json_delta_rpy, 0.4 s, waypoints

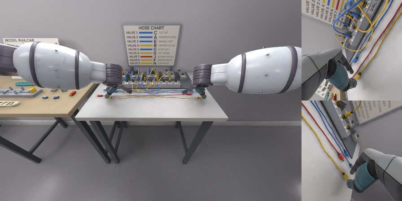R 773 -333 889, 4 -57 -82, 100 -1 6, 9, tips 21 37 153, 23 79 155, 9 54 93. L 776 273 890, 4 57 -82, -100 -1 -5, 9, tips 22 -37 153, 23 -79 155, 9 -54 93. Base. Head 0 40. Camera 254 0 1272, 77 0 -64, 0 -100 0

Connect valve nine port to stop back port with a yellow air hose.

{"right": {"position": {"x": -15.3, "y": 0.1, "z": -17.8}, "rotation": {"roll": -0.1, "pitch": 0.0, "yaw": -0.4}, "thumb": {"thumb_x": 0.8, "thumb_y": -0.7, "thumb_z": 0.0}, "index": {"index_x": 0.1, "index_y": 0.6, "index_z": -0.3}, "middle": {"middle_x": 0.0, "middle_y": 0.0, "middle_z": 0.2}}, "left": {"position": {"x": -16.0, "y": 0.1, "z": -18.1}, "rotation": {"roll": -0.1, "pitch": 0.0, "yaw": -0.5}, "grip": 0.08, "thumb": {"thumb_x": 0.6, "thumb_y": 1.1, "thumb_z": -0.4}, "index": {"index_x": -0.2, "index_y": 0.5, "index_z": -0.2}, "middle": {"middle_x": 0.0, "middle_y": 0.0, "middle_z": 0.1}}, "base": {"forward": 0.1, "left": 0.0, "turn_left": 0.0}}
